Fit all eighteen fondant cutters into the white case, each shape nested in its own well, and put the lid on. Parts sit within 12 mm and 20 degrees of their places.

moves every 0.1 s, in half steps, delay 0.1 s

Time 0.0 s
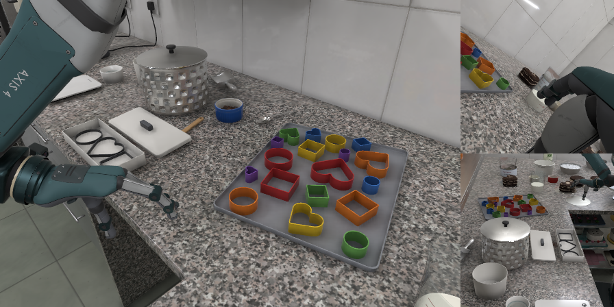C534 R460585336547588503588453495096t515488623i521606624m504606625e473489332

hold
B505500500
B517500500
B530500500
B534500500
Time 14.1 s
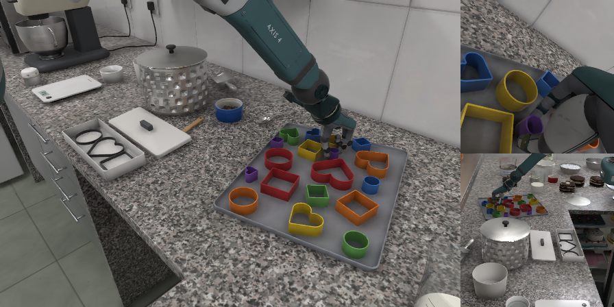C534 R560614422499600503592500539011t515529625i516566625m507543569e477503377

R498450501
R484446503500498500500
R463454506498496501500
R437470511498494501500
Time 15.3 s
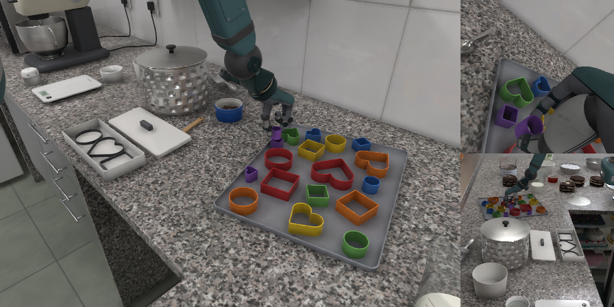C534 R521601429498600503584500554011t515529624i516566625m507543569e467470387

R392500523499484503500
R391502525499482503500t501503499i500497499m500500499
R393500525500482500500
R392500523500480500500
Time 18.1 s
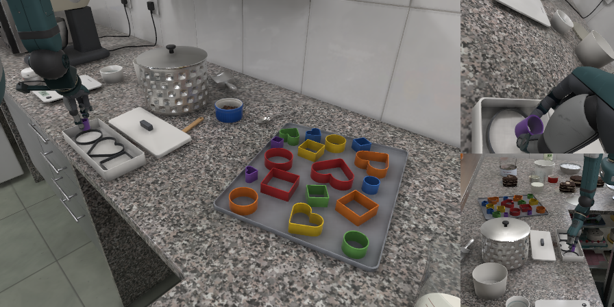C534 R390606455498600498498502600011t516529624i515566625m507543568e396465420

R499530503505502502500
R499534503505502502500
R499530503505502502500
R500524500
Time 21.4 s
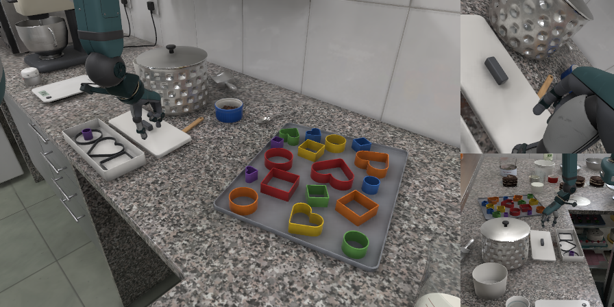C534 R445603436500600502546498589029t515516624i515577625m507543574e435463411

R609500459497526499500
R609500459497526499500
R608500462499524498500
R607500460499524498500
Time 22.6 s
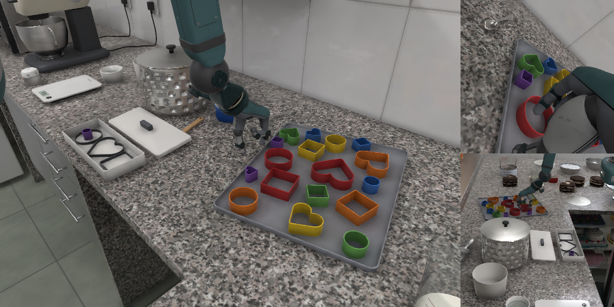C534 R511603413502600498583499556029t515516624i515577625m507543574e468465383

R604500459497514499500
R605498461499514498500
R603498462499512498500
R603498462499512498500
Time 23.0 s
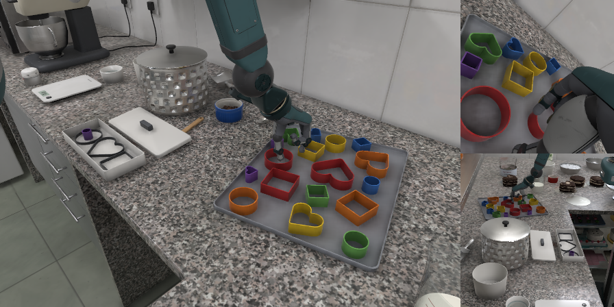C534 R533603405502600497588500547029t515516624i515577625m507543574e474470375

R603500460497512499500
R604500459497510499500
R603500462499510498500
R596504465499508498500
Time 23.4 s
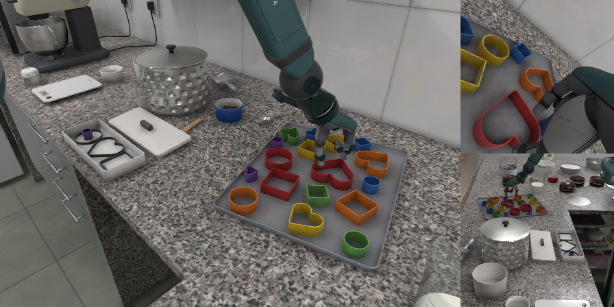C534 R555603397502600495592500540029t515516624i515577625m507543574e479478368

R586510467499508498500
R567520474
R547526483499502498500
R524518491
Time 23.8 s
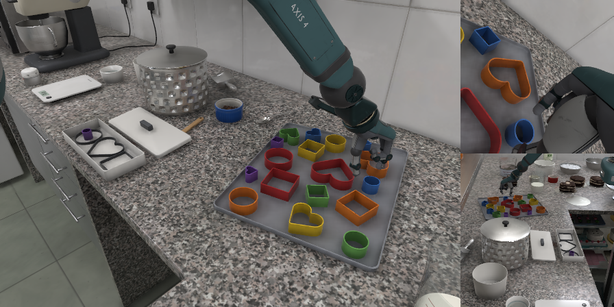C534 R571606391501600494594501535029t515516624i515577625m507543574e482492363

hold
R499500498
hold
R500504500
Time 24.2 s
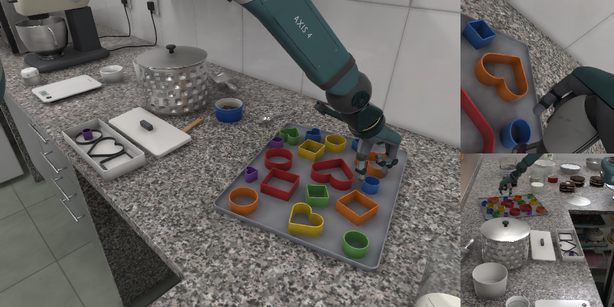C534 R573608391502600494594500535029t515516624i515577625m507543574e483497362

R500514500
R498522501t500501500
R498526501t500505500i500496500m500500499
R500526500t500503500i500497500m500500501
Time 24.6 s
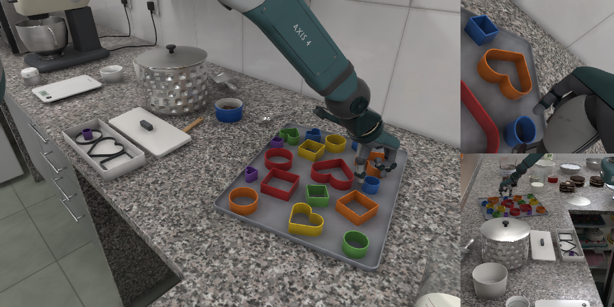C534 R573611391502600494594500535028t515517624i515577625m507543574e482499362

R500516500t500504500i500497500m500500499
Rt500499500i500501500m500500501
Rt500499500i499500500
Rt500504500i500496500
hold
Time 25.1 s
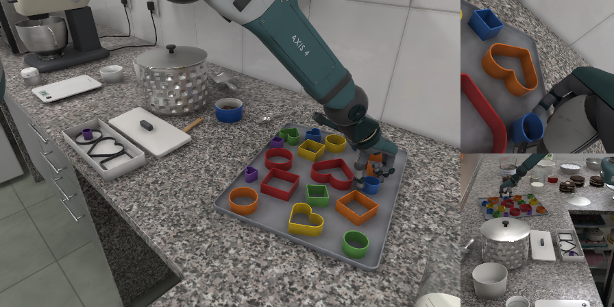C534 R573614391502600494594500535024t515519624i515574625m507543574e482503362

Rt500505500i500496500
Rt500505500i500496500
Rt500501500i500499500
Rt500503499i500497499m500500498
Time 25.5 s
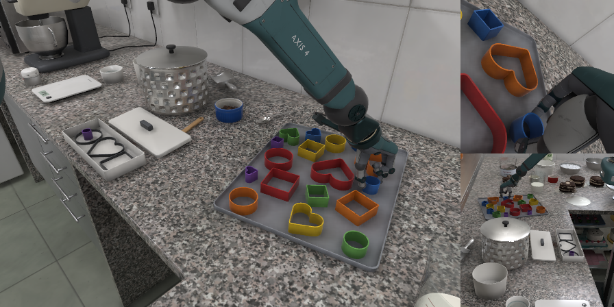C534 R573613391502600494594500535018t515524625i515571625m507543574e482503362

Rm500500497
Rt500505499i500495499m500500497
Rm500500497
Rm500500497
hold
R500496500
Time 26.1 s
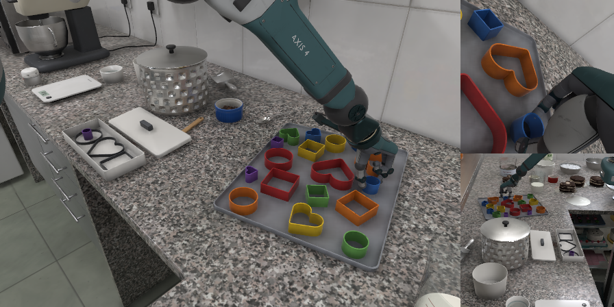C534 R573614391502600494594500535017t515524624i515570625m507543569e482503362

R500472500
R498450501
R481446506
R460456514500496500500
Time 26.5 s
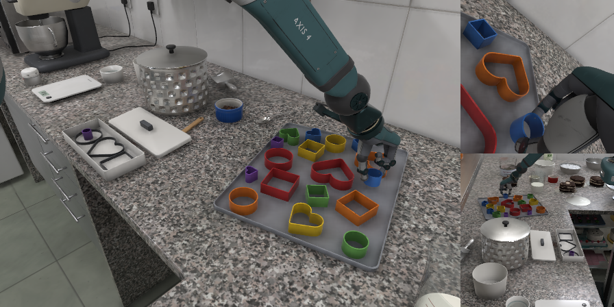C534 R573607391503600494594500535017t515524624i515570625m507543569e483497362

R436470523500494500500
R415484530501492502500
R401492534499488503500
R397498538498486501500
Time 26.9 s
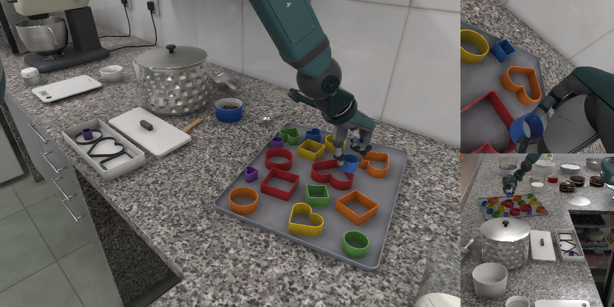C534 R558601396503600494592499540017t515524624i515570625m507543569e481481366

R393500540500486500500
R392502538501486502500
R393500540499486503500
R393500540499484503500
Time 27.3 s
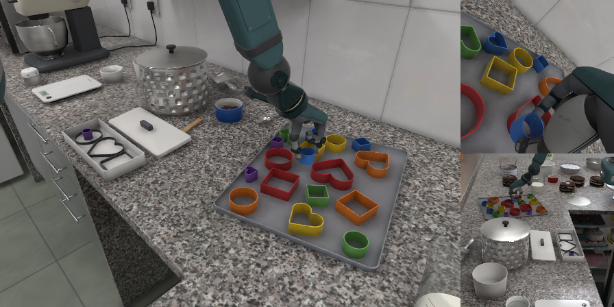C534 R536601404504600494587499549017t515524624i515570625m507543569e476470372

R394500542499484503500
R391502541501482502500
R391502541500482500500
R391502541500480500500
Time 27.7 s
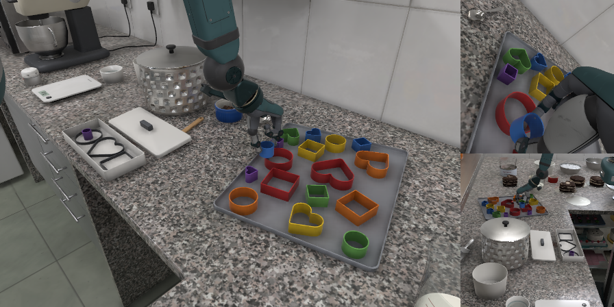C534 R513601412504600495580500559017t515524624i515570625m507543569e469464380

R392500543499478503500
R391500541499478503500
R391500541501478502500
R389500542500476500500
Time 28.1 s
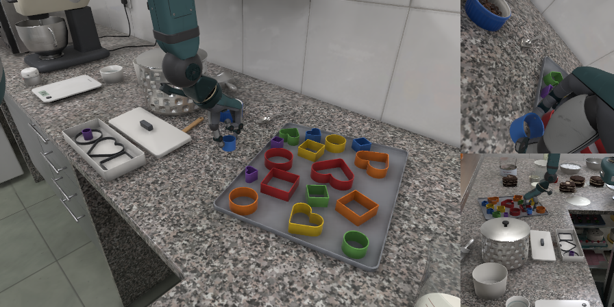C534 R491601420505600495570500571017t515524624i515570625m507543569e462461389

R391500541500474500500
R391502541501474502500
R389502542501474502500
R389500542501472502500
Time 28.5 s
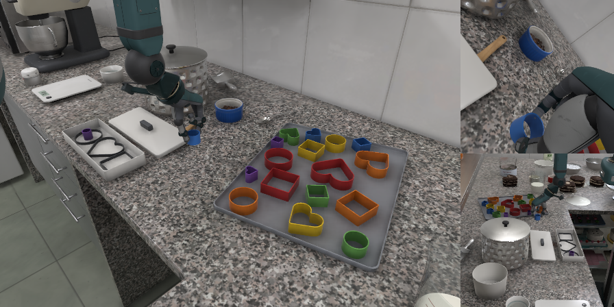C534 R468601428506600496556500583017t515524624i515570625m507543569e451460399

R389500542500470500500t499504499m500501499
R389500542500470500500
R388500540501470502500
R388500540501470502500
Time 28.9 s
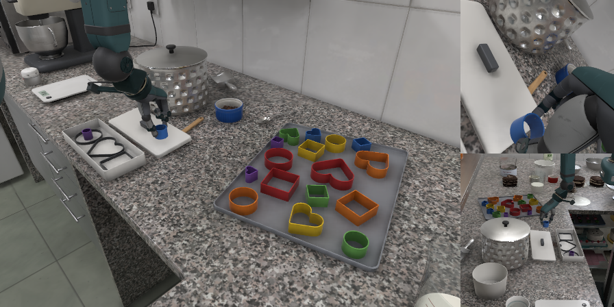C534 R446601436507600497536500593018t514524624i515570625m507544568e438460408

R388500540501470502500
R388500540498470501500
R386500539498470501500
R388500538500470500500
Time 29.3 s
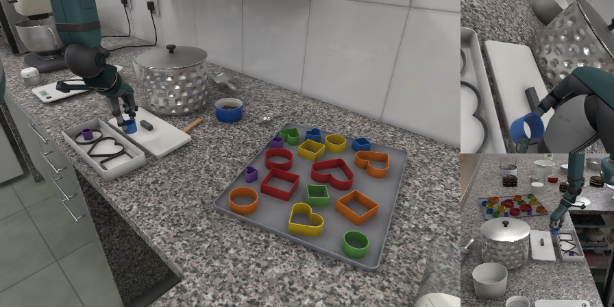C534 R423601444507600498515501599018t514524624i515570625m507544568e421460415

R388500538501470502500
R390502539501472502500
R403506533501476502500
R419510526501480502500
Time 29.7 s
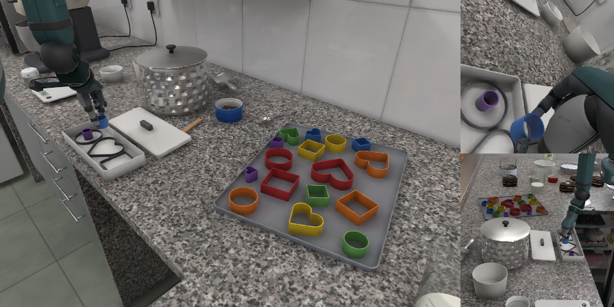C534 R401601452507600500494501600018t514524624i515570625m507544568e405460418

R440518518501486502500
R458522515501490502500
R476516506
hold
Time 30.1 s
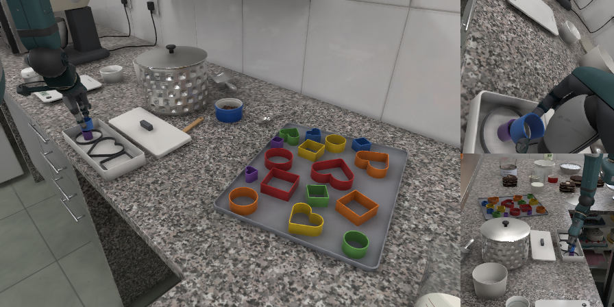C534 R390605456507600500485501599018t514524624i515570625m507544568e396464419

hold
hold
R498502501
R496504502501502502500
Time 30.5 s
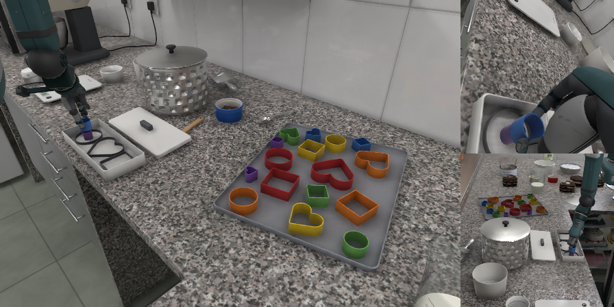C534 R390605456507600501484500599018t514524624i515570625m507544568e395465420

R497504499
R499504498
R500508500
R500516500
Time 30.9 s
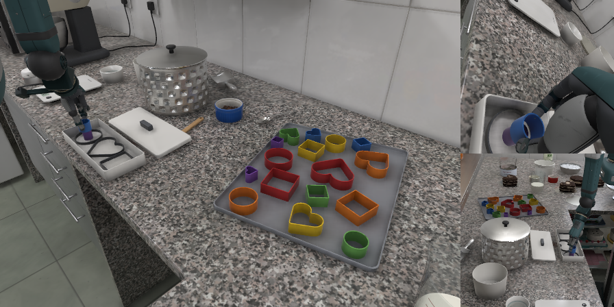C534 R389607456506600501485500599018t514524624i515570625m507544568e395466420

R500522500
R500526500
R501526502
R501522502
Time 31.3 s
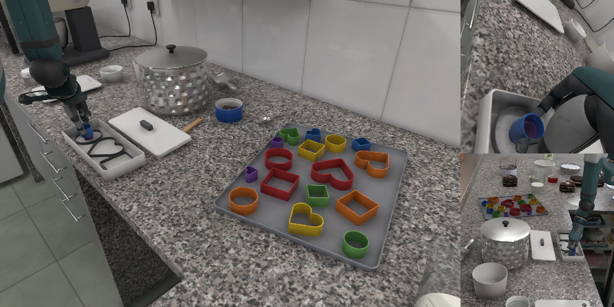C534 R389611456506600501485500599018t514524624i515570625m507544568e395470421

R502514499
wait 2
Rt501503500i501497500
Rt500501500i500499500
Rt500499500i500501500
Rt500497500i500503500
hold
Ri500502500
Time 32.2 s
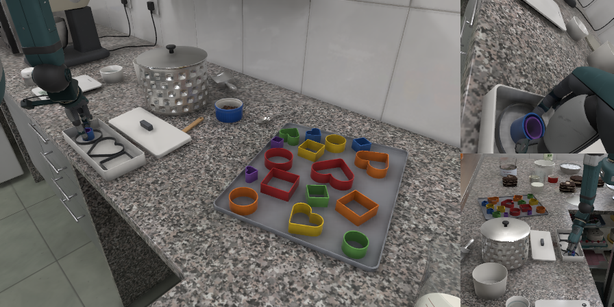C534 R389614456506600501485500599021t514522624i515572625m507544568e395473422

Rt500498500m500500503
Rt501498500m500499504
R500496500t501497500i500502500m500499505
R500472500
R503448497500502500500
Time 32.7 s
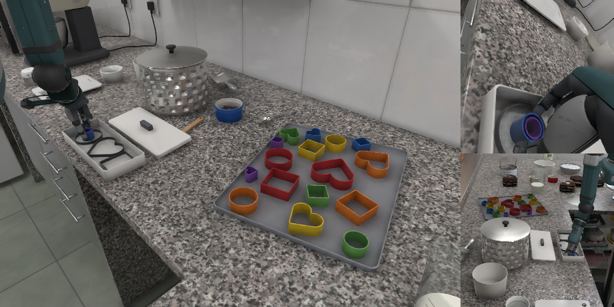C534 R389613456506600501485500599025t515519624i515575625m507543573e395473422

R523448483500506500500m499501501
R549462467500514500500t500494500i500506500
R572478454501520502500
R585490446501524502500t500495500i500505500
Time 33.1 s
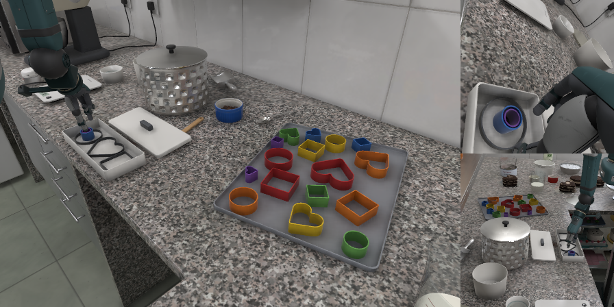C534 R396603452505600501492499600030t515515624i515578625m506544574e398463419

R592498441498526501500
R595500439498528501500
R596500441500530500500
R596500441501532502500
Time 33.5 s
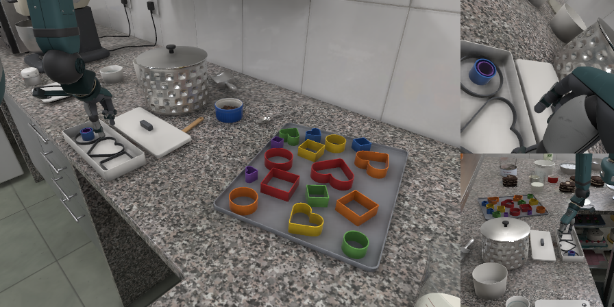C534 R414603439504600500512500599035t515512624i515581625m506544574e412462418

R595500439500534500500
R596500436500534500500
R596502436500534500500
R597502438500536500500
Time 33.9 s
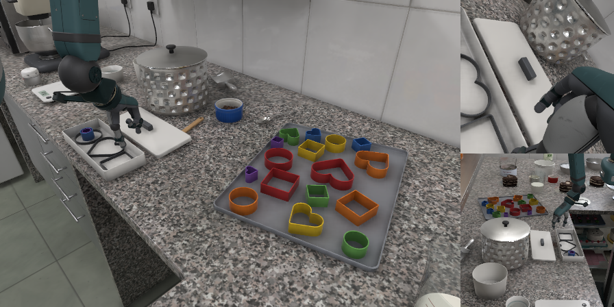C534 R433603427503600500536499593035t515512624i515581625m506544574e429463414

R597500438500536500500
R597500438500536500500
R598500436500536500500
R598500436500536500500
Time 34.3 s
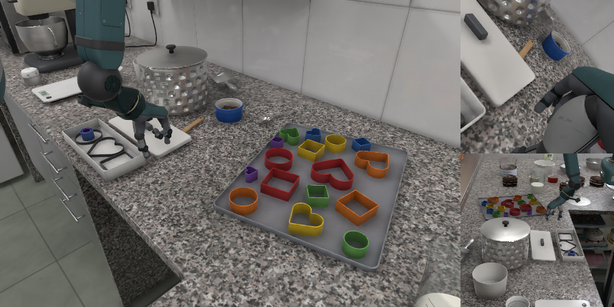C534 R453603414502600499559500581035t515512624i515581625m506544574e447464405

R596500436500536500500
R596500436500536500500
R596498436500534500500
R596498436500532500500
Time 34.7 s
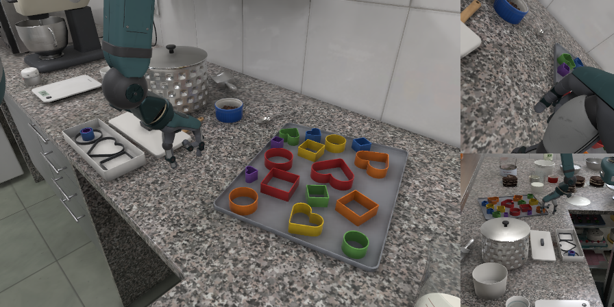C534 R472603401500600499578500563035t515512624i515581625m506544574e461463391

R596500435500532500500
R596500435500530500500
R594500435500528500500
R594498435502526499500
